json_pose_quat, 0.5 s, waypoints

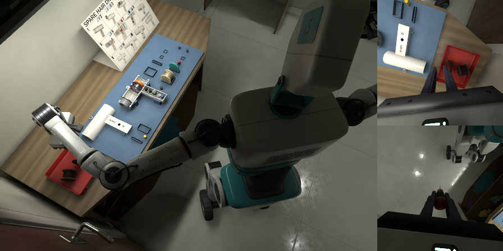R 331 -359 289, 0 0 -100, 20 98 0, 29. L 200 739 139, 1 1 -100, -98 22 -1, 22. Base. Camera -255 363 1091, 43 -8 -90, -19 -98 0
{"right": {"position": [0.331, -0.359, 0.289], "rotation": [0.001, 0.100, 0.995, 0.002], "gripper": 0.029}, "left": {"position": [0.200, 0.739, 0.139], "rotation": [0.005, -0.626, 0.780, 0.000], "gripper": 0.022}, "base": [0.000, 0.000, 0.000]}

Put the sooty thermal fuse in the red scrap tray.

{"right": {"position": [0.331, -0.359, 0.290], "gripper": 0.000}, "left": {"position": [0.335, 0.595, 0.140], "rotation": [0.002, -0.541, 0.841, -0.002]}}
